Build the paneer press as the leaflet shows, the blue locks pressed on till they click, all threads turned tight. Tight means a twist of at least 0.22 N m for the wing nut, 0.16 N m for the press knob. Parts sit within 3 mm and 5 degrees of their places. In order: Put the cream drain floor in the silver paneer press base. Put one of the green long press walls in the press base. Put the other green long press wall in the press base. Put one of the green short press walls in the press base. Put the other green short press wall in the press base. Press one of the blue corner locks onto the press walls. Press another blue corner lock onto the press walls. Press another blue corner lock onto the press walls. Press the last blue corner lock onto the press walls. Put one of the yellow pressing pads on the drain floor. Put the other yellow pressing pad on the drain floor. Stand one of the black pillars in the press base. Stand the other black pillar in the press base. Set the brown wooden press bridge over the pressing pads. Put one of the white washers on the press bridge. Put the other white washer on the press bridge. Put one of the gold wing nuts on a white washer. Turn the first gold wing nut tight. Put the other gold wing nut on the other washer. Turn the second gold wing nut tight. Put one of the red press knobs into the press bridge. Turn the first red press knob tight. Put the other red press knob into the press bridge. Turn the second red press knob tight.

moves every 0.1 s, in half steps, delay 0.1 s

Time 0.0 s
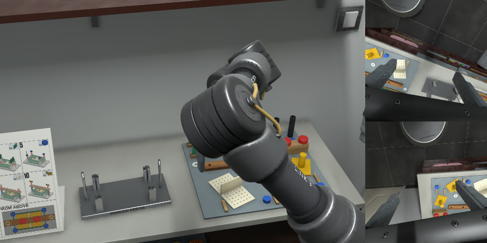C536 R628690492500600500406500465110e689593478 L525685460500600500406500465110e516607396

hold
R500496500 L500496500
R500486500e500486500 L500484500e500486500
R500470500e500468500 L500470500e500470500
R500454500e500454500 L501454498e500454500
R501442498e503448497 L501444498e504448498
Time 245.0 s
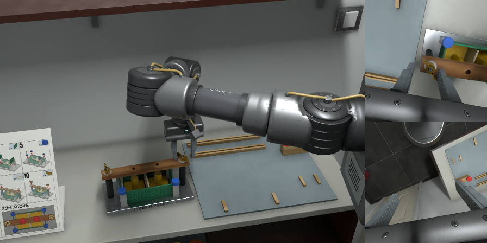C536 R652658522500600500400500501110e705561488 L500738528500600500402500481045e481645475

hold
hold
hold
hold
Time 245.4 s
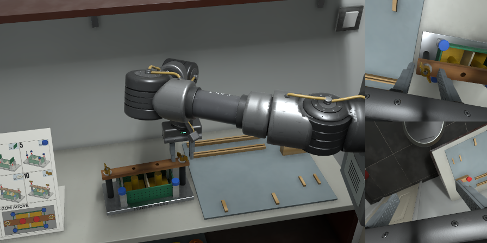C536 R652658521500600500400500501110e705561488 L499738526500600500402500481045e481646474

L501500498500500500460
L499500497500500500460
L500500500500500500460
hold
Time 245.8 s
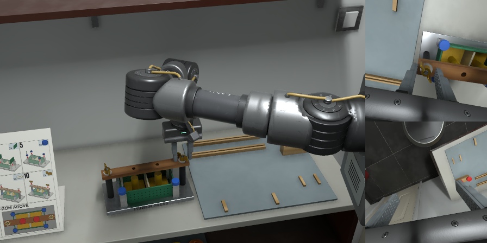C536 R652658521500600500400500501110e705561488 L499738526500600500402500481026e481646474

hold
hold
L500500500500508500500
L500500500500544500500e500492500
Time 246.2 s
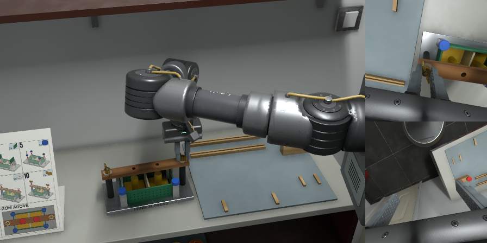C536 R652658521500600500400500501110e705561488 L499738526500600500402500481016e481646474

L500500500500586500500
L500500500500614500500
L500500500500620500500
L500500500500622500500
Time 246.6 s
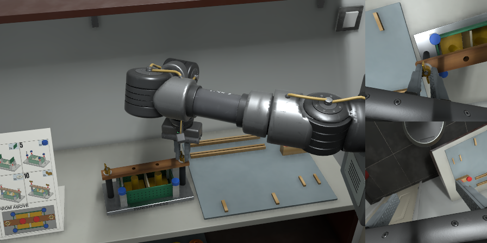C536 R652658521500600500400500501110e705561488 L499738526500600500406500535016e481645474

L500500500500622500500e504494501
L500500500500620500500
L500500500502622501500
L500500500502622501500
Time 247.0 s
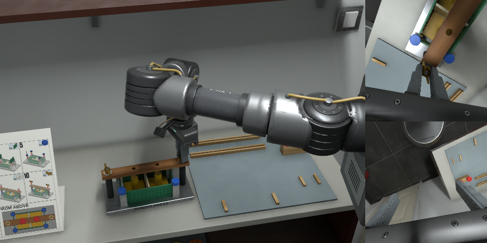C536 R652658522500600500400500501110e705561488 L499738526500600500459500591016e481644475

L500500500500616500500
L500500500500578500500
L500500500500538500500
hold
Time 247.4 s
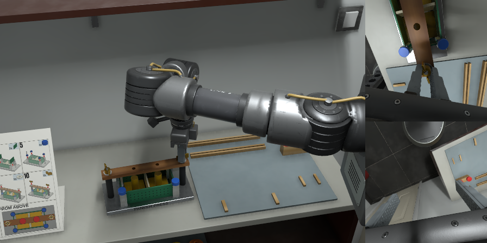C536 R652658521500600500400500501110e705561488 L499738526500600500520500598017e481644474

hold
hold
L500500500500500500524
L500496500500498500500e502490501
L500480500
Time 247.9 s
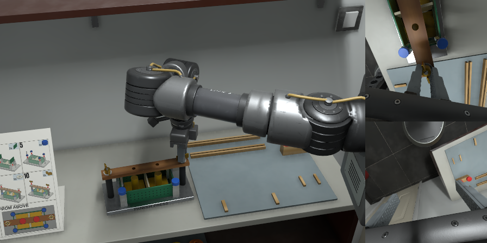C536 R652658522500600500400500501110e705561488 L499738526500600500521500598022e481644474

L504460501
L519458507500496500500
L539468516500488500500
L570484530499478502500
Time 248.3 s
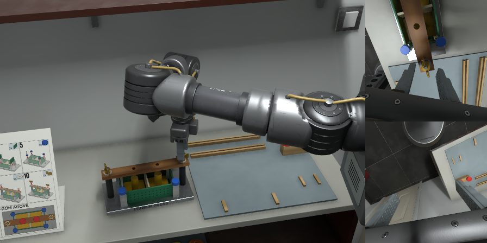C536 R652658522500600500400500501110e705561488 L500733527500600500520500598041e481642474

L596496546499472502500
L616512555500466500500
L628524559500462500500e561500612
L634534559501460498500e574508617
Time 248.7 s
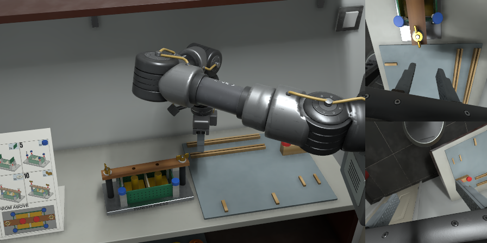C536 R652658521500600500400500501110e705561488 L516731534499600500503500600041e486640487

L634538559500460500507e582512617
Re497498497 L633540561501460498500e591522610
L633538561501460498500
L633536561501460498500
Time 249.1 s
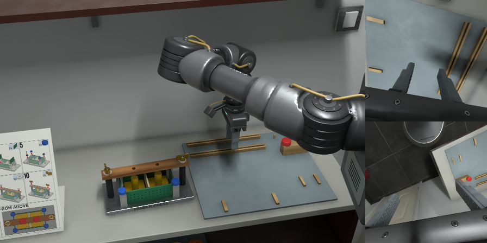C536 R652658522500600500400500501110e705560488 L541738546499600500477500597048e502642509

L633528561500460500500
L634526559500460500500
L630522558502462501500
L614520550503466499500e605524551
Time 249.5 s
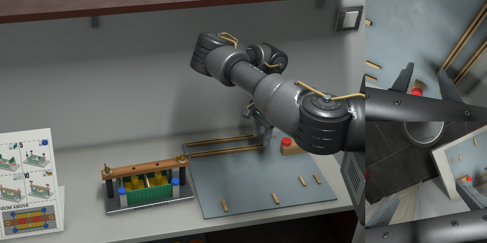C536 R652658522500600500400500501110e704561487 L570745559500600499449500586048e528650529

L590518540501472498500e592516540
L560514527501482498500e562514523
L538510517500488500500e540512512
L516506508e518506504
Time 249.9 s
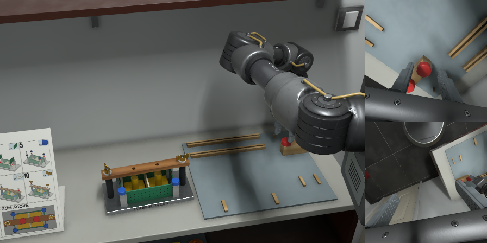C536 R653658522500600500400500501110e704561487 L585748565500600499436501577048e540653534

L507502505
hold
hold
hold
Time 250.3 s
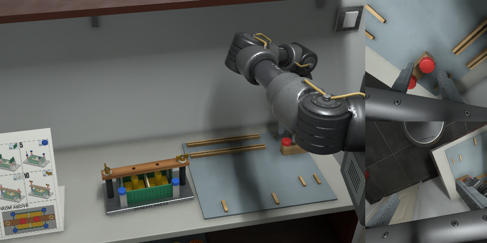C536 R652658522500600500400500501110e704561487 L588749567500600500434500575048e543654535

L498514499
L496526501
L496532501
L499524502
L500514500
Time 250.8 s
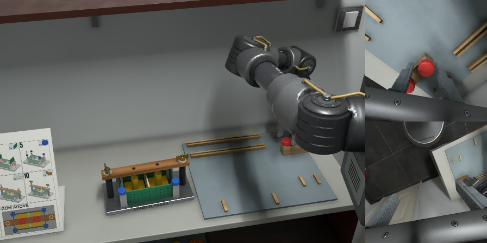C536 R652658522500600500400500501110e704561487 L587753567500600500434500575048e544656535

hold
L501500498
L501500498500500500460
L501500498500500500460
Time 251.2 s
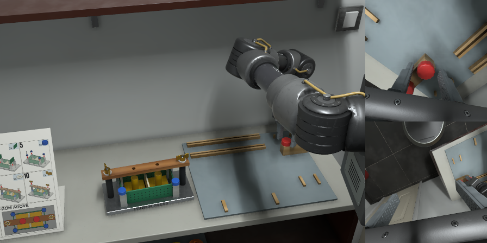C536 R652658522500600500400500501110e704561487 L587755567500600500434500576048e544657535

L500500500500500500460
L500500500500500500468
hold
hold
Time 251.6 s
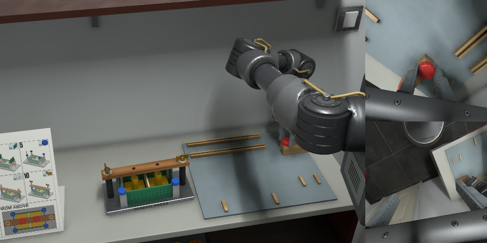C536 R652658522500600500400500501110e704561487 L587755567500600500434500576031e544657535

L500484500
L500466500
L500442500
L499434497
L482446496500492500500
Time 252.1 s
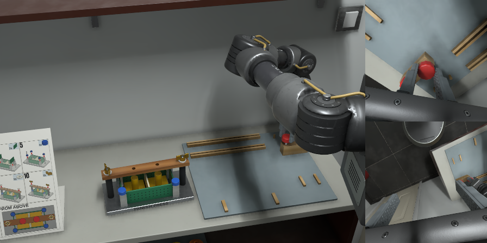C536 R652658522500600500400500501110e704561487 L587749567500600500435500576031e543654535

L462468493500482500500e465468490
Re498500499 L432482487500468500500e443468480
L405484482500456500500e422472469
L381484476500444500500e401486455
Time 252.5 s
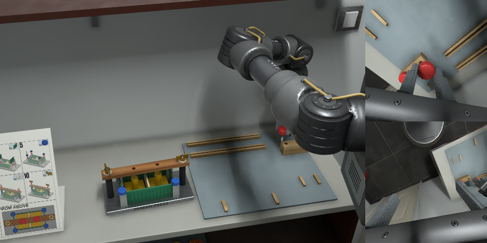C536 R653658522500600500400500501110e704561487 L581741566500600500427500568031e536647533

L371484475500440500500e397494443
Re500500500 L369482474500438500500e399492438
L367482473500438500500e402490434
Re498500499 L370482472500438500500e414484430
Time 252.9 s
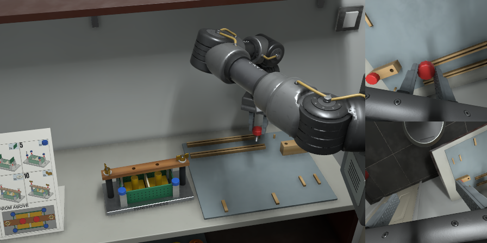C536 R652658522500600500400500501110e704561487 L557738561500600500407500536031e517645523

L370482472500438500500e420474430
Re500500500 L371482470500438500500
L369480469500438500500
L370482466497438501500
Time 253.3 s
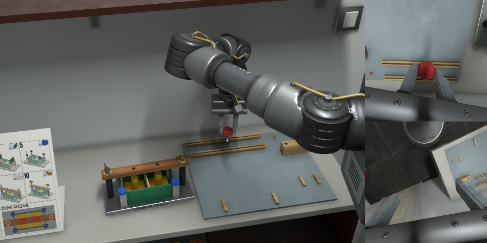C536 R652658522500600500400500501110e704560488 L533735556500600501400500496031e502641509

L370480466499438502500e446492429
L371482464499438502500e452494431
L371482462500438500500e455498429
L373484456500438500500e463500434
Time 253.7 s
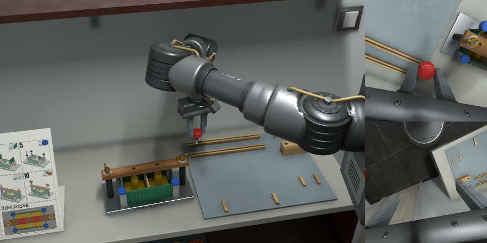C536 R652658522500600500400500501110e704561487 L508731549500600500410500456031e491641495

L375484452500438500500
L377486447499438502500
L383488441499438502500
L388488427499438502500
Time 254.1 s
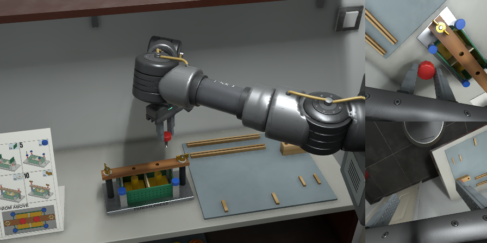C536 R652658522500600500400500501110e704561487 L484729541501600500435501424031e484641483

L403490420500440500500
L429494416500446500500
L457498422500456500500
L484500442499470502500
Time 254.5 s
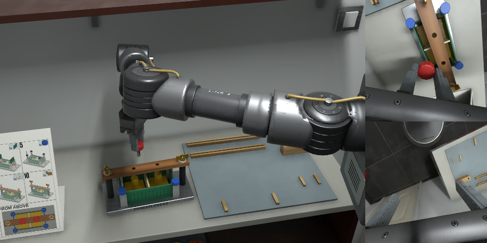C536 R652658522500600500400500501110e704561487 L464727524501600500474500404031e479644466

L499502461499482502500
L504502482500492500500
hold
hold
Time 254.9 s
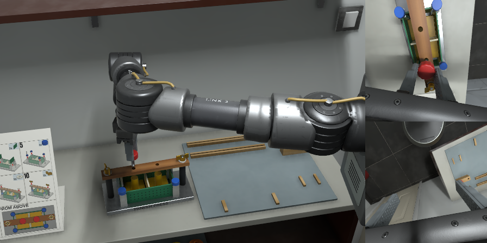C536 R652658521500600500400500501110e704561487 L463727517500600500485500401031e478644461

hold
hold
L502500501502500511500
L501500503504500520500
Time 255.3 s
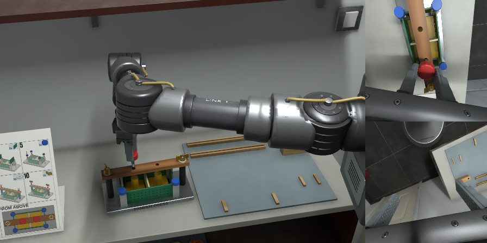C536 R652658522500600500400500501110e704561487 L463727517500600500485500401031e478644461

hold
L502500501502500507500
hold
hold
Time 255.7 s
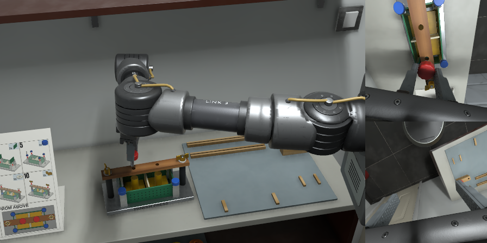C536 R652658521500600500400500501110e704561487 L463727517491600502485500401031e477645459

hold
L500506500499500502500
L501514498
L501518498
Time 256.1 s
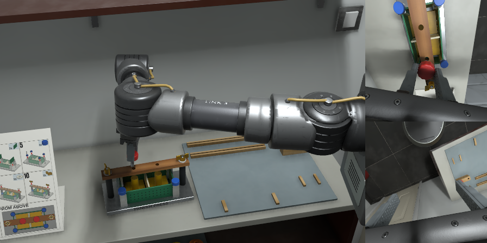C536 R652658522500600500400500501110e704561487 L463728518491600502485500401031e477645459

L500516500
L500510500
hold
hold
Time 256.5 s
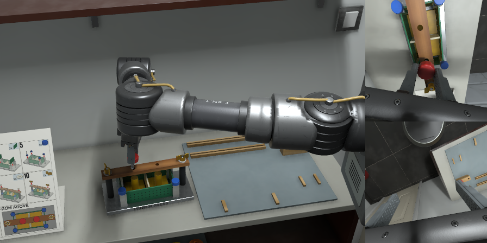C536 R653658521500600500400500501110e704561487 L463730517490599502485500401031e477645460

hold
L500506500
hold
L499504502
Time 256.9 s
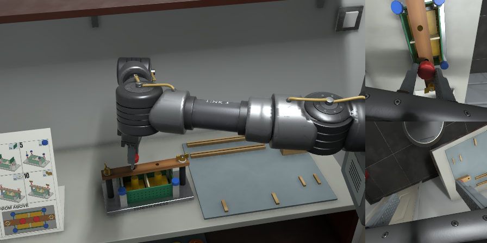C536 R653658521500600500400500501110e704561487 L463730517490599502485500401031e477645459

hold
hold
L497504501
hold
L496504499
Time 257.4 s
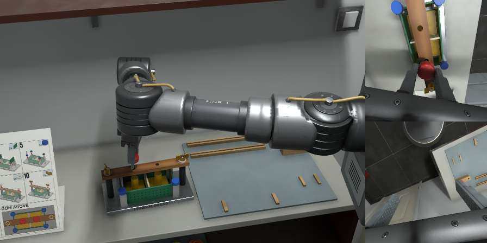C536 R653658521500600500400500501110e704561487 L463730517490600501485500401031e477645460

hold
L498504499
hold
L500504500
hold
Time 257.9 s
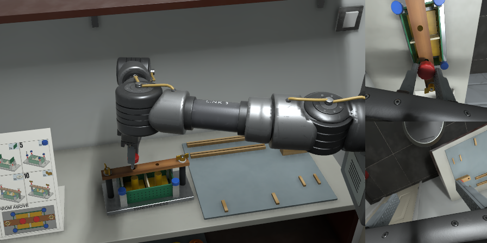C536 R653658521500600500400500501110e704561487 L463730517490600502485500401031e477645459

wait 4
L499504502
L499504504
hold
L497504503
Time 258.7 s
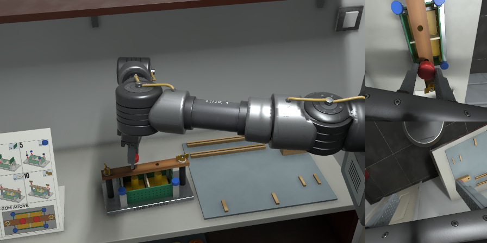C536 R652658521500600500400500501110e704561487 L463730517490599501485500401031e477645460

L496504501
hold
L496504499
hold
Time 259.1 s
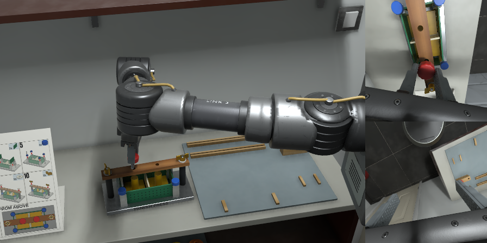C536 R653658521500600500400500501110e704561487 L463730517491600501485500401031e477645460

L497504497
hold
L499504497
L501504498
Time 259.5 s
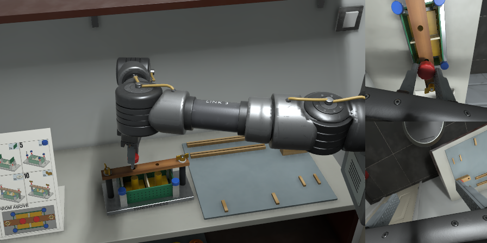C536 R653658521500600500400500501110e704561487 L463730517490600502485501401031e477645459

hold
L502504501
hold
hold
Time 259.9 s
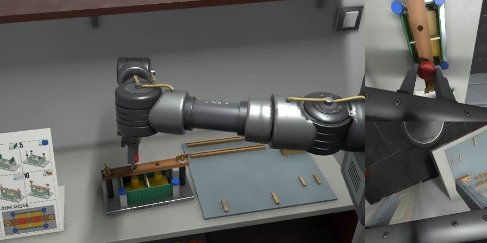C536 R652658521500600500400500501110e704561487 L463730517490599502485500401031e477645459

L499504502
hold
L497504501
L496504499
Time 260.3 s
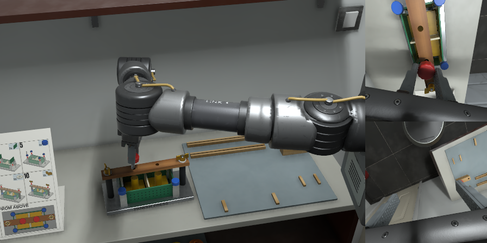C536 R652658521500600500400500501110e704561487 L463730517490599501485500401031e477645460

hold
hold
L496504501
L495504502
hold
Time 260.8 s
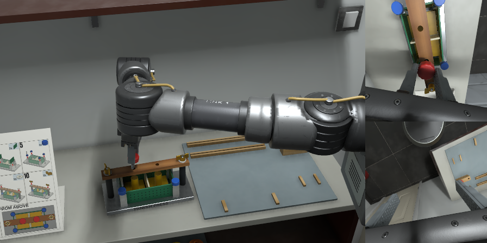C536 R653658521500600500400500501110e704561487 L463730517491600502485500401031e477645459

L496504501
hold
L494504498
L497504497
hold
L499504496
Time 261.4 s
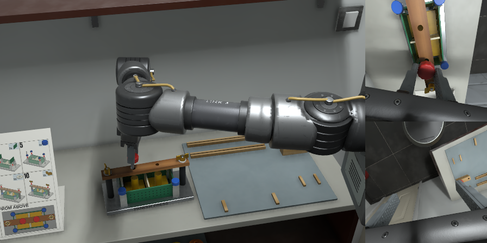C536 R653658521500600500400500501110e704561487 L463730517490600502485500401031e477645459

hold
L501504496
L503504499
hold
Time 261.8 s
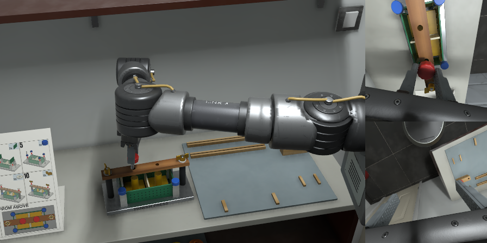C536 R652658522500600500400500501110e704561487 L463730517490599502485501401031e477645459

L502504501
L501504503
hold
L499504504
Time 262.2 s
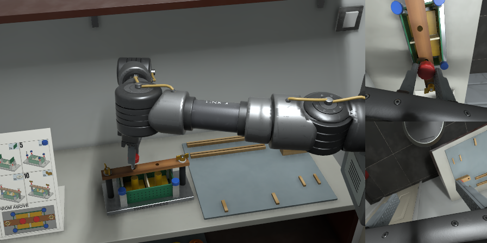C536 R652658521500600500400500501110e704561487 L463730517490599502485500401031e477645459

hold
L497504503
L497504503
L495504502
hold
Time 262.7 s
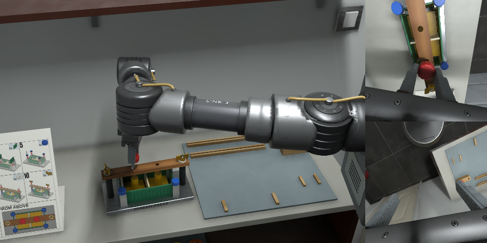C536 R653658521500600500400500501110e704561487 L463730518490600501485500401031e477645460

L496504501
L496504499
hold
L498504499
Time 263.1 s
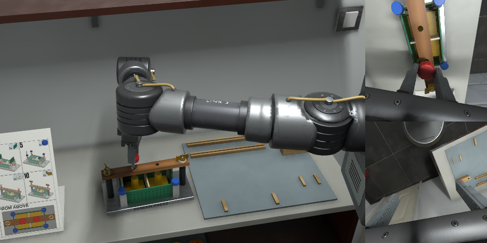C536 R653658521500600500400500501110e704561487 L463730518491600501485500401031e477645460

hold
hold
L496504501
L492504499
L492504497
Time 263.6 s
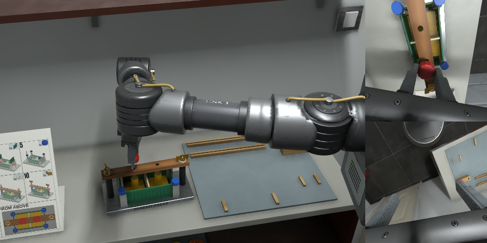C536 R653658521500600500400500501110e704561487 L463730517490600502485500401031e477645459

L495504496
hold
L499504496
L501504496
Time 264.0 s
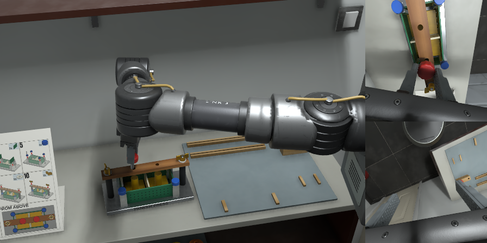C536 R653658522500600500400500501110e704561487 L463730517490600502485501401031e477645459

L502504494
L503504497
L503504497
L504504499
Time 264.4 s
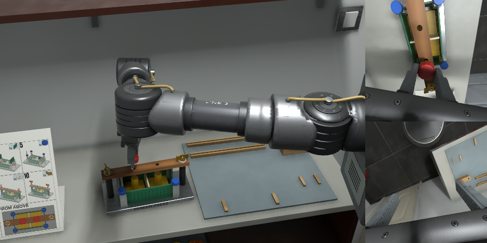C536 R652658521500600500400500501110e704561487 L463730517490599502485501401031e477645458

hold
L501504503
hold
L501504504
